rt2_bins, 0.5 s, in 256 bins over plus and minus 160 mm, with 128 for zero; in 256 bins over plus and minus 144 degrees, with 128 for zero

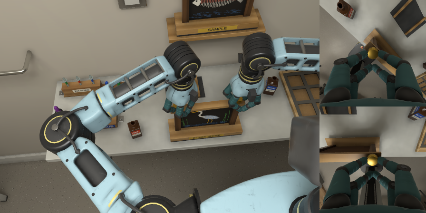R 413 -33 187, 0 0 -100, -2 -100 0, 18, tips 18 -18 131, 19 17 131, -19 5 130, -19 -5 130. L 419 141 187, 1 0 -100, 69 -73 0, 19, tips 19 18 130, 19 -17 130, -19 -6 130, -19 4 131. Base. Camera 11 199 894, 51 1 -86, -10 -99 -7

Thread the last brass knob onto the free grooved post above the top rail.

0 139 139 128 128 128 74 247 128 128 128 128 128 128 128 128 128 128 128 128 129 144 128 128 128 74 246 128 128 128 129 128 128 128 128 128 128 128 128 128 128 128
